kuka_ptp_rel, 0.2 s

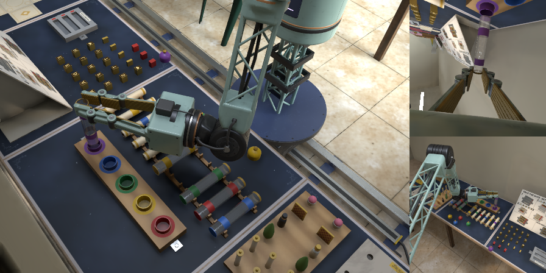R joints -26 71 89 -98 88 -20, 971 90 196, 57 -82 1, 82 57 0, 28. Torso joints 224. Base. Camera 1202 711 896, -43 -43 -79, -75 66 5

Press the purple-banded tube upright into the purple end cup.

PTP_REL {A1 -0.01, A2 0.49, A3 -0.34, A4 0.00, A5 0.02, A6 0.13}
GRIP(18.7)
